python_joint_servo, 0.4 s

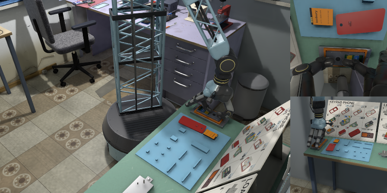R joints 10 78 32 97 103 -31 37, 658 166 30, -2 2 -100, -82 -58 0, 19, tips 0 -23 158, 30 121 160, 0 19 160, -30 121 160. Torso joints 790. Camera 1421 -356 798, -77 20 -61, 26 97 0
arm.servo_j([0.182, 1.368, 0.556, 1.692, 1.799, -0.542, 0.644])
arm.gripper.move(0.019)
arm.move_thumb(0.000, -0.023, 0.158)
arm.move_index(0.030, 0.121, 0.160)
arm.move_middle(0.000, 0.019, 0.160)
arm.move_ring(-0.030, 0.121, 0.160)
torso.move(0.790)

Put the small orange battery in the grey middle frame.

arm.servo_j([0.187, 1.354, 0.564, 1.703, 1.807, -0.549, 0.639])
arm.gripper.move(0.023)
arm.move_thumb(0.000, -0.024, 0.158)
arm.move_index(0.030, 0.124, 0.157)
arm.move_middle(0.000, 0.022, 0.160)
arm.move_ring(-0.030, 0.125, 0.156)
